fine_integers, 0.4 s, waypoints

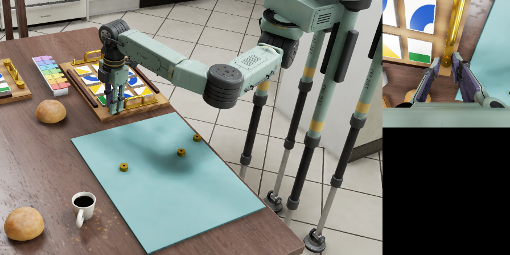R 701 -191 46, 0 0 -100, -13 99 0, 27. Base. Camera 1369 1023 986, -51 -63 -59, -82 57 11
70060,-19139,4606,2114,-31334,39,2712,0,0,0

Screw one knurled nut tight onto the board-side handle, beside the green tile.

70171,-19144,4605,15549,-27301,26,2715,-16,10,0
